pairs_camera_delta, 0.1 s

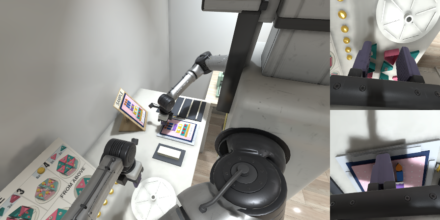R -5 80 1010, -7 72 69, 34 -64 69, 0. L -125 254 592, 4 74 67, 94 20 -28, 44. Base. Camera 763, -4 -74 -67

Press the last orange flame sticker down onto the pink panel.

R: position x=+0 y=+4 z=+3 rotation rx=+0.4 ry=-0.2 rz=+0.2 | L: position x=+0 y=+0 z=+0 | base forward=+0 left=+0 turn_left=+0.0
